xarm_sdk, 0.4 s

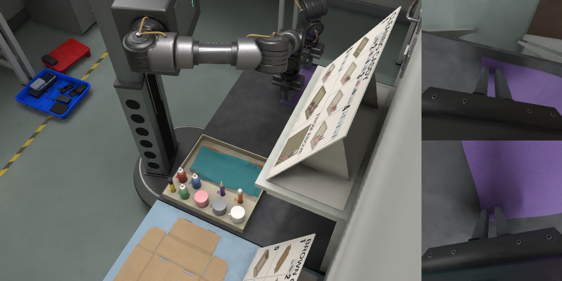R 496 0 14, 1 0 -100, 96 -28 0, 14. L 558 188 14, 0 0 -100, 96 -29 1, 14. Base. Camera 526 -1145 1253, -18 58 -80, 98 20 -8
right.set_servo_cartesian([496.2, -0.1, 13.6, 179.7, -0.2, 73.5])
right.set_gripper_position(109)
left.set_servo_cartesian([558.0, 187.8, 13.6, 179.7, 0.1, 73.4])
left.set_gripper_position(105)
base.move(0.0, 0.0, 0.0)

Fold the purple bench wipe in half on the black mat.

right.set_servo_cartesian([458.3, 8.3, 11.5, 180.0, -0.1, 73.5])
right.set_gripper_position(111)
left.set_servo_cartesian([520.7, 196.6, 11.4, 180.1, 0.2, 73.4])
left.set_gripper_position(107)
